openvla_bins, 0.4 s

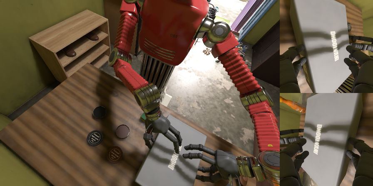R 102 214 531, 33 87 37, -83 8 55, 100, tips 18 -56 147, 18 60 146, -18 60 146, -18 -56 147. L 208 273 507, -75 25 61, -49 -83 -26, 100, tips 18 56 146, 18 -60 146, -18 -60 146, -18 56 147. Camera 704, 12 -54 -83

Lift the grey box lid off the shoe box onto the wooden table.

131 117 110 128 128 128 169 128 128 128 128 125 128 128 126 128 128 128 128 130 117 110 128 128 128 170 128 128 128 128 131 129 128 131 129 128 128 128
